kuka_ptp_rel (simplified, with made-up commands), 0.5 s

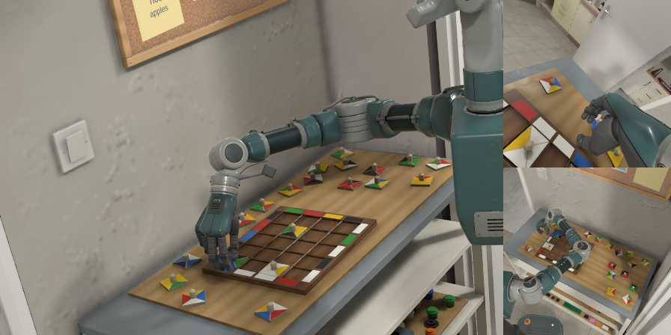R joints 77 37 -78 80 103 -64 -43, 593 -49 906, -1 0 -100, 17 99 0, 28, tips 15 26 125, 24 68 126, 6 68 125, -10 40 65, -22 40 57. Torso joints 652. Base. Camera 43 1323 1691, 30 -88 -37, -95 -26 -16

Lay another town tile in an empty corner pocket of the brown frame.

PTP_REL {A1 3.18, A2 -8.85, A3 -5.83, A4 -7.81, A5 -15.24, A6 10.12, A7 31.25}
GRIP(27.7)
SET_little({little_x 0.3, little_y -0.1, little_z 2.7})
SET_torso({t1 -1.1})
